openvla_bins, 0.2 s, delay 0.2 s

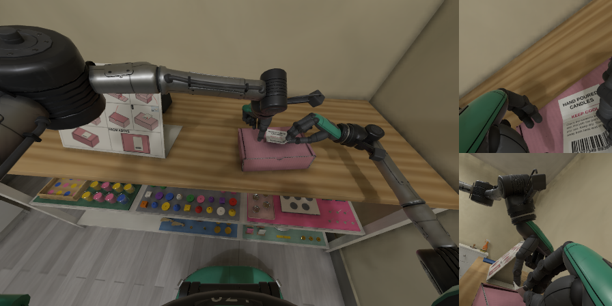R 189 -47 474, -86 35 37, -50 -75 -43, 0, tips 16 38 124, 23 50 125, 7 47 125, -10 43 56, -22 42 51. L 95 -71 506, 0 64 77, 3 77 -64, 42, tips 15 -19 124, 23 -75 125, 6 -76 125, -10 -40 66, -21 -39 60. Base. Head 0 41. Camera 440, 0 -66 -75

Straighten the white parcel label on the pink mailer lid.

129 125 129 128 135 136 0 128 128 128 128 128 128 128 128 128 128 128 128 128 128 128 128 132 133 128 128 128 110 128 128 128 128 128 128 128 128 128 128 128 128 128 128 128 128 128 128 128 128
